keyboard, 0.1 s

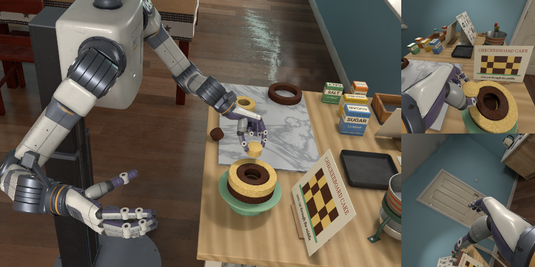R -68 599 598, 93 -17 33, 34 -2 -94, 96, tips 15 -12 123, 21 106 124, 4 106 125, -13 107 122, -28 104 102. L 240 848 1094, 27 83 -49, -91 5 -41, 28, tips 15 -17 124, 15 -74 125, 6 -45 64, -10 -42 56, -22 -42 51. Base. Camera 1874, 5 60 80, 100 -8 0

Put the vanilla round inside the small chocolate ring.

L> a2 f4 s10 k1 x15
